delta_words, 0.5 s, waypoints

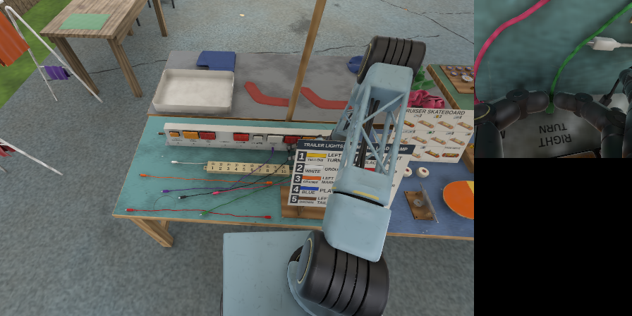R 381 1028 705, -23 91 35, -97 -22 -8, 4, tips 0 -17 159, 30 95 177, 0 10 162, -30 95 176. Base. Head -2 57. Camera 1908, 0 83 55, 100 0 0

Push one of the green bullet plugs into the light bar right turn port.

R left 2 near 7 tipaway 0 close 4t500510495i500499500m500482489r500500500 B500500500 E500500
